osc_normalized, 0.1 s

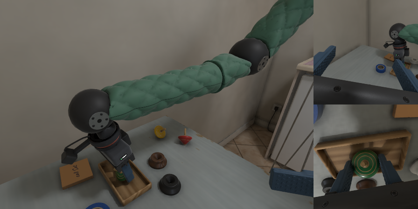R 817 146 27, -19 -18 -96, 69 -73 0, 48. L 619 423 264, 96 -27 -7, -28 -93 -25, 110. Camera 734 492 392, -1 -90 -44, -100 0 2

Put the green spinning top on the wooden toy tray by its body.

[0.002, 0.000, -0.002, 0.000, 0.000, 0.000, -0.31, 0.003, 0.001, -0.002, 0.000, 0.000, 0.000, -1.00]
